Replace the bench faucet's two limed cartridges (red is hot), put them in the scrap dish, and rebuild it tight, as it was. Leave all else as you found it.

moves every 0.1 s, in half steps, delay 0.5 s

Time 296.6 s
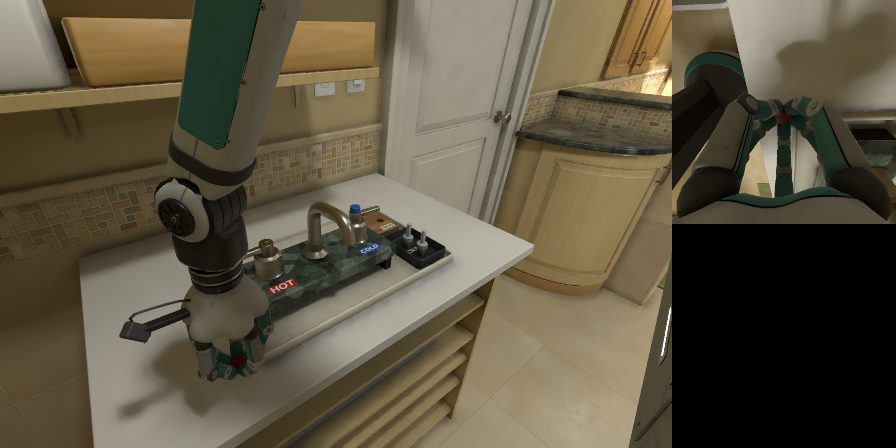C531 R467599328499600500534501594015t500484646i514495646m509512646r491513646l484495646e518450310

R509444588
R509464593
R509484593
R509506578
R506526556
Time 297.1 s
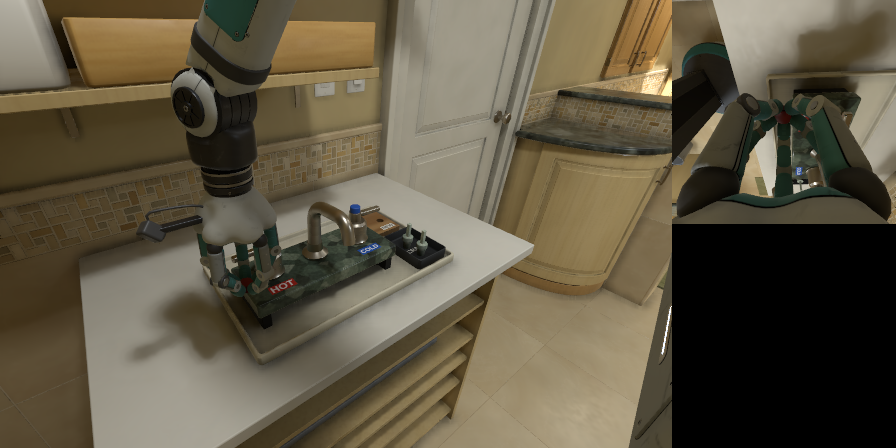C531 R469578347500600500535500594015t500484646i514495646m509512646r491513646l484495646e529439316

R504532531
R503526512
R504516502
hold
R503500501
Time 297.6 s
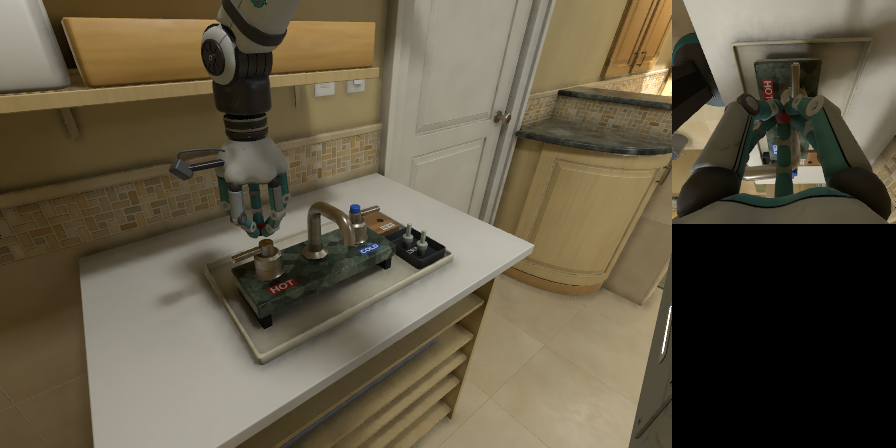C531 R470571370500600500535500594015t500484646i514495646m509512646r491513646l484495646e533441325

Ri472508479m481474476r517475478l529511478
hold
hold
hold
R503500501
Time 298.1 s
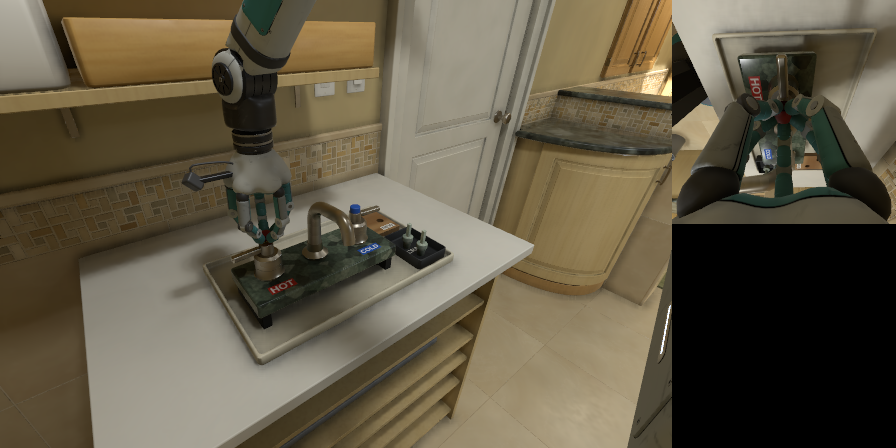C531 R470577374500600500535500594015t500484646i514495646m509512646r491513646l484495646e531446329

R501502502
R501506502
R503508501
R503508501
R503508501
R502510499
R502514499
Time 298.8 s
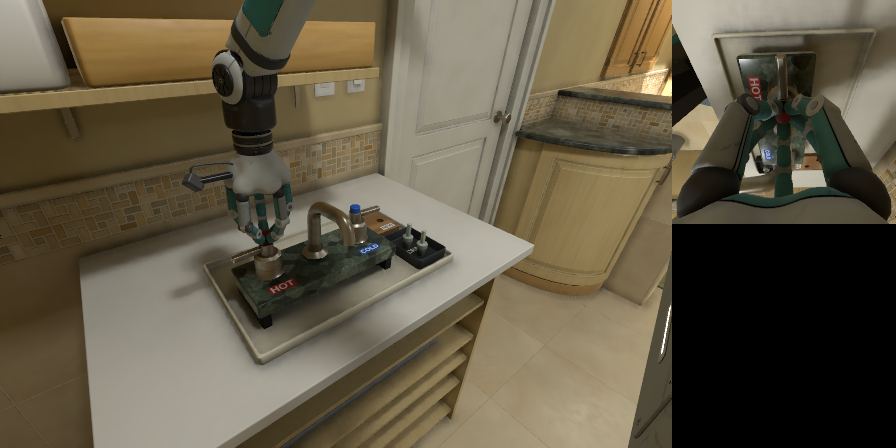C531 R470578375500600500535500594015t500484646i514495646m509512646r491513646l484495646e531446329

R502518499
R504522499
R504526499i472509478m482475477r518476478l530510477
R504530499
R502532499
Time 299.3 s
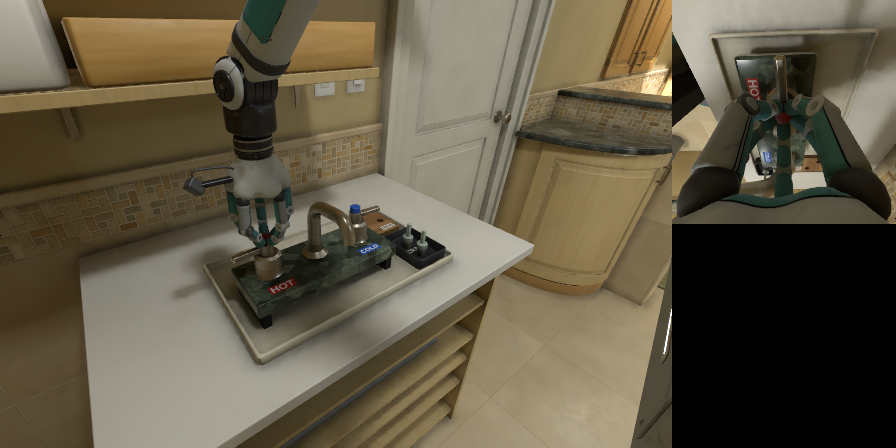C531 R470579375500600500535500594015t500484646i514495646m509512646r490513646l484495646e530448329

R502536499
R499502503500500500500
R501500502
hold
R501502502500500500500
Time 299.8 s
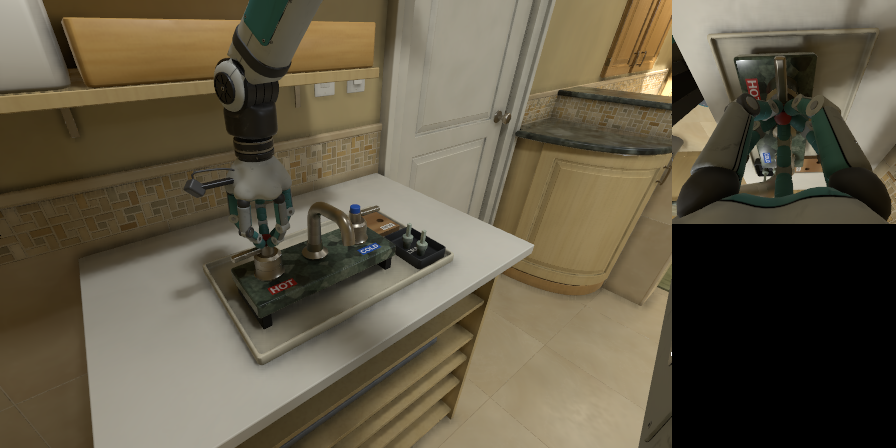C531 R470580375499600501535500594015t500484646i514495645m508512646r491513645l484495646e530448330

hold
hold
R503498501
hold
hold
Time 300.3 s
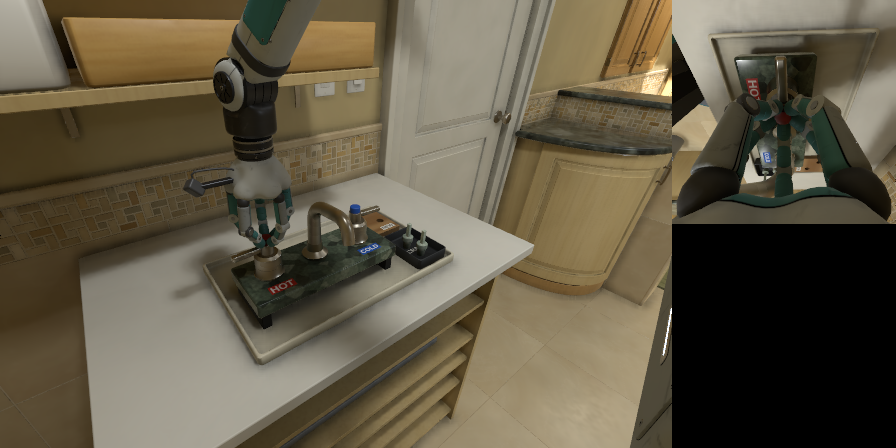C531 R470580375500600500534500594015t500484646i514495645m508512646r491513645l484495646e530448329

hold
R503498501
hold
hold
hold
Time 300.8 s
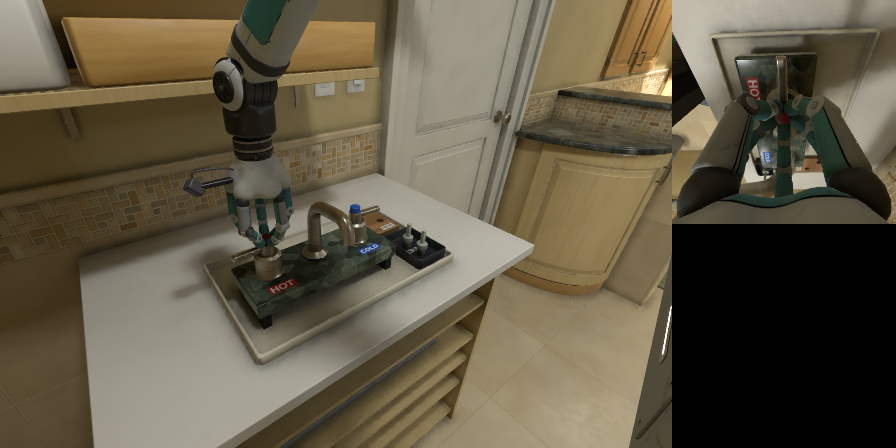C531 R470580375500600500534500594015t500484646i514495645m508512646r491513645l484495646e530448329

hold
R503500501t500511494i485505491m490486490r510487491l516505491
R502502499500498500500t500501500i499500500m500499500r500499500l501500500
Rt500499500i501500500m500501500r500501500l499500500
hold
Rt500499499i500500499m500500499r500500499l500500499
R504500499i501500499m501500499r500500499l500500499
R504488499t500495500i505498500m503504500r498504500l496499500
R504468499500502500500t500490500i510496500m507509500r495508500l491497500
R502438499t500488500i513495500m509511500r492511500l488496500
R502414496t500488500i513496501m509511501r492511501l488496501
R509404489t500489500i512496501m508510501r492510501l488496501
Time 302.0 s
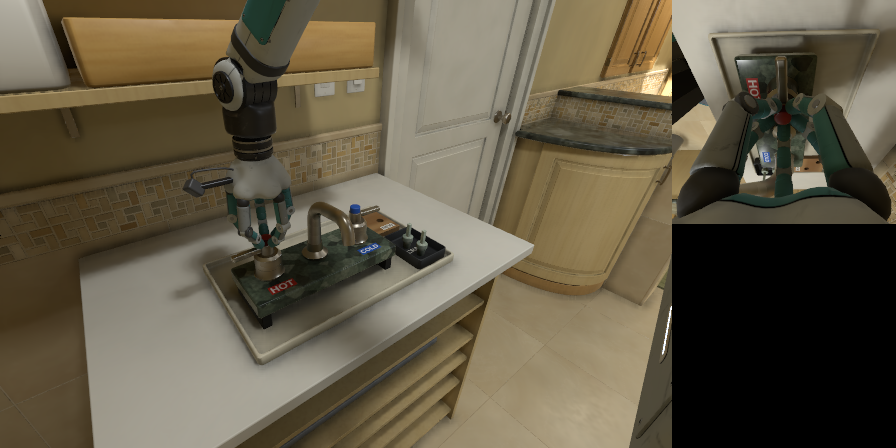C531 R470580375500600500534500594020t500482646i516495645m509514646r489515646l482494646e530448329

R518406481l492498501
R529418464r497504500
R539440450
R543476445
R538508453
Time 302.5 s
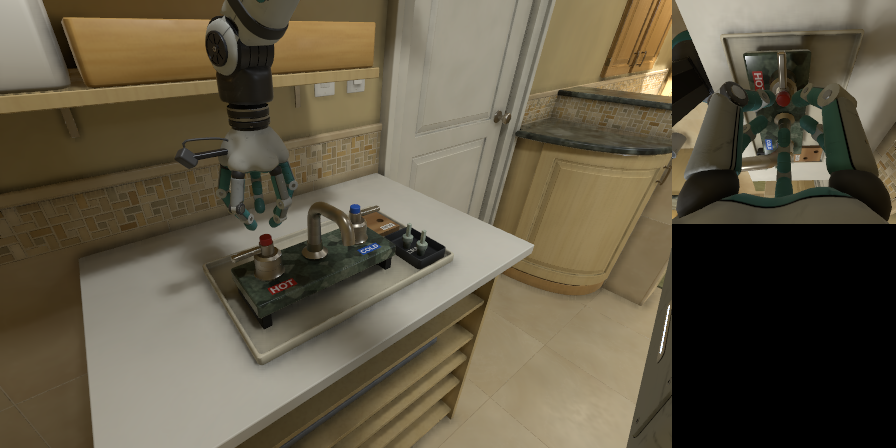C531 R470566374500600500534500594047t500468646i529490646m519525646r481526646l470490646e534441326

R524524472
R511522488
R505512497
hold
R504498499
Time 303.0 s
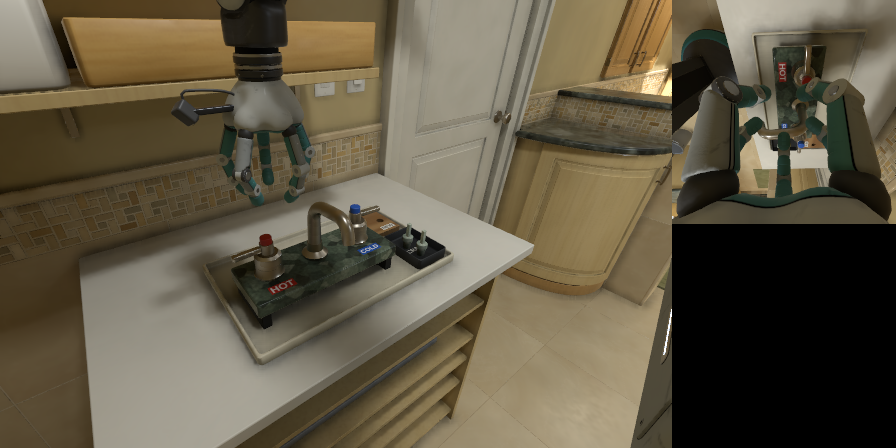C531 R478551363500600501534500594060t500462646i535488646m522530647r477531646l464489647e545428316

hold
hold
hold
hold
hold
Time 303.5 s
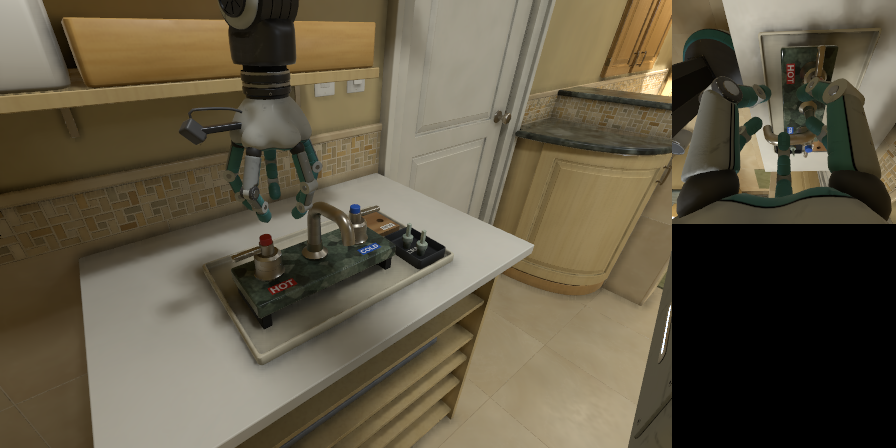C531 R480555360500600500534500594060t500462646i535488646m522530647r477531646l464489647e545427316

hold
hold
hold
hold
hold
